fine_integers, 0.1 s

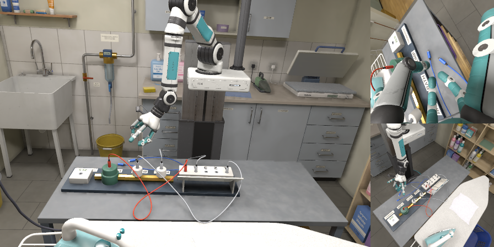R 398 -348 111, 23 -55 -81, 4 83 -55, 26, tips 0 -21 146, 113 -37 129, 12 17 146, -13 17 146, -113 -37 129. Base. Camera 1527 -186 706, -91 5 -40, 3 100 6
39782,-34804,11137,-488,27797,-8456,2646,0,-2133,14637,11285,-3680,12894,1202,1746,14642,-1253,1707,14634,-11296,-3666,12896,0,0,0

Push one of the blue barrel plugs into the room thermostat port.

39075,-33879,10062,-2414,27530,-9508,2677,0,-2141,14636,11205,-3651,12932,1187,1743,14644,-1194,1646,14634,-11256,-3648,12969,-14,-12,0
